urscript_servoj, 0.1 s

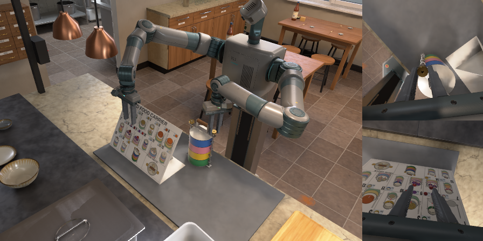R joints 111 32 -123 81 -68 73 39, 704 -258 250, 0 0 -100, 1 -100 0, 49. L joints 90 32 -84 125 -86 95 153, 472 104 256, 0 0 -100, 87 -50 0, 28. Torso joints 826. Base. Camera 1393 709 1102, -60 -54 -59, -69 72 4
servoj([1.9421, 0.5580, -2.1498, 1.4065, -1.1897, 1.2687, 0.6886]) # right
rq_move(158) # right
servoj([1.5715, 0.5614, -1.4577, 2.1784, -1.5096, 1.6663, 2.6711]) # left
rq_move(200) # left
set_torso([0.826])
set_base([0.000, 0.000, 0.0000])

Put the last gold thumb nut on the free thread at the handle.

servoj([1.5669, 0.5610, -1.4613, 2.1772, -1.5166, 1.6651, 2.6698]) # left
rq_move(219) # left
set_base([0.000, 0.000, 0.0001])
